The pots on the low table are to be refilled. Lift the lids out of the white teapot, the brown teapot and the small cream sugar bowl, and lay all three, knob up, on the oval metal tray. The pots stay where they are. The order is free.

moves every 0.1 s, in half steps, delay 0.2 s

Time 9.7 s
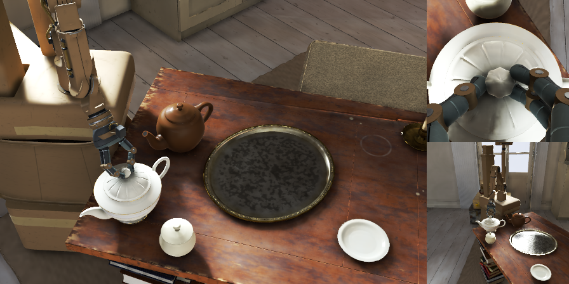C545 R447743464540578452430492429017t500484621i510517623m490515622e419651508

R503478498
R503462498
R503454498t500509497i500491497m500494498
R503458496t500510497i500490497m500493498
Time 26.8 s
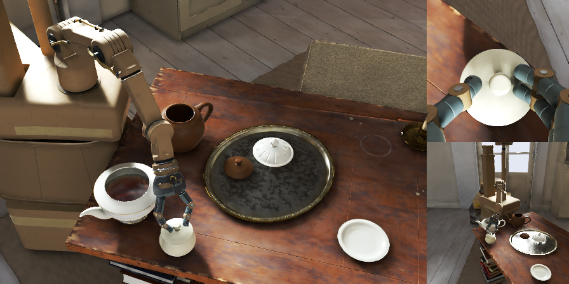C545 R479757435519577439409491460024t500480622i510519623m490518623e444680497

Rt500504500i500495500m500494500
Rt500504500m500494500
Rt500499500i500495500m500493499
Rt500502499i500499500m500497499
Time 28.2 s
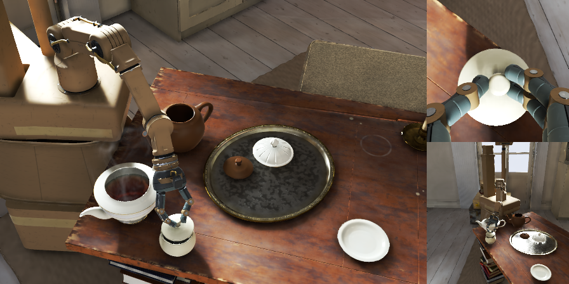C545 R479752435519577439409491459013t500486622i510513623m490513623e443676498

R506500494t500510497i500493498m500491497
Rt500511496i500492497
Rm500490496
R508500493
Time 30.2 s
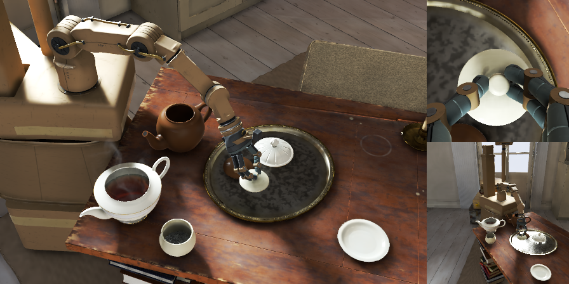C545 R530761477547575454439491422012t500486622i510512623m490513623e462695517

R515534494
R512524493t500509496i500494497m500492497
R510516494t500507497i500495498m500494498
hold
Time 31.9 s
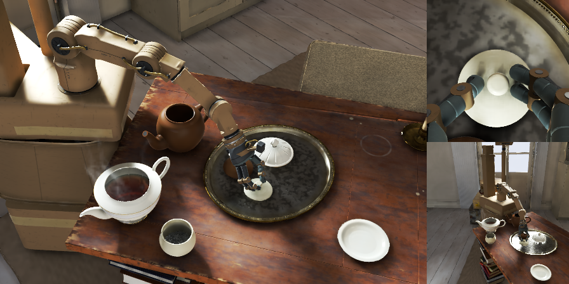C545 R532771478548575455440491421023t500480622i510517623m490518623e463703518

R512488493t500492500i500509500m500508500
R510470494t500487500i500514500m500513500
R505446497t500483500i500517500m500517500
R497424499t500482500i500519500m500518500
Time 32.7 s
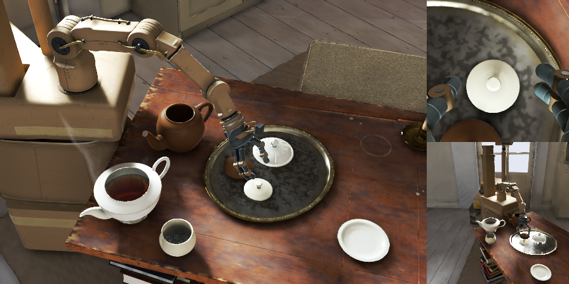C545 R528750480549575455440491420075t500455623i510544623m490544624e459677519

R460444518i500510500m500510500
R470464512t500496500m500505500
R487482505
R497496499
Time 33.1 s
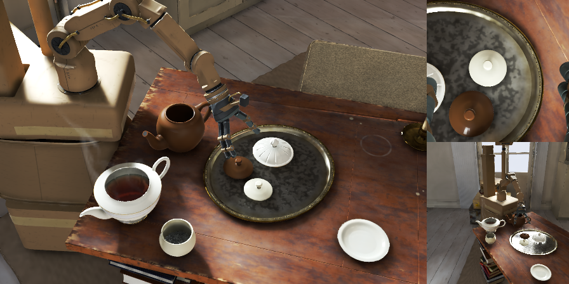C545 R518735485549575455440491420106t500438623i510561624m490562623e450662523

hold
R504502495501500502500
R505502497
hold
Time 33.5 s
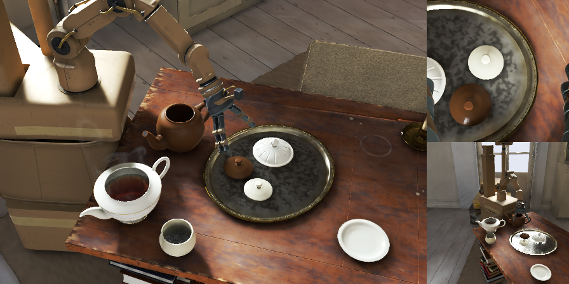C545 R516733485548575455440491420106t500436622i510563623m490563623e450661523

hold
hold
hold
hold
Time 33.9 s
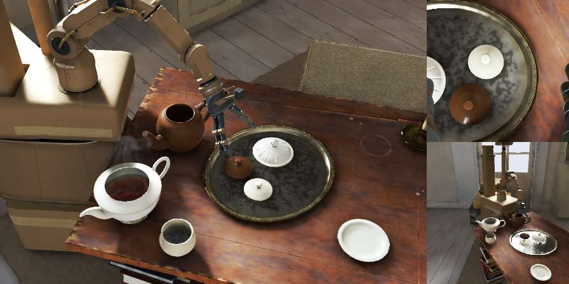C545 R516733485548576455440491420106t500436622i510563623m490563623e450661523

hold
hold
hold
hold
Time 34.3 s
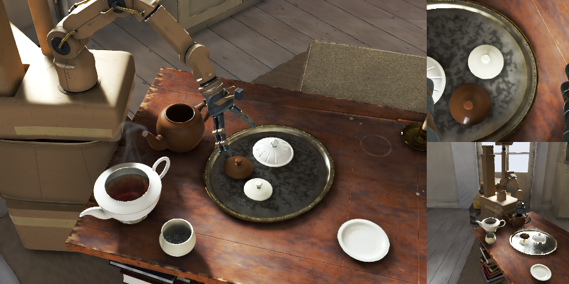C545 R516733485548576455440491420106t500436622i510563623m490563623e450661523

hold
hold
hold
hold
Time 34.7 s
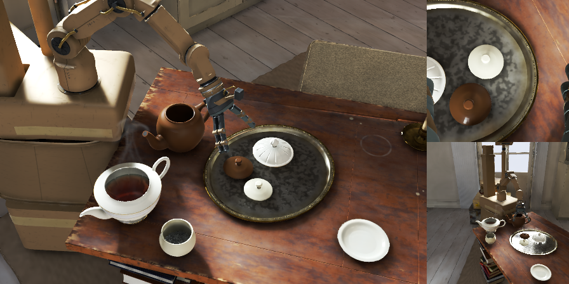C545 R516733485548576455440491420106t500436622i510563623m490563623e450661523

done
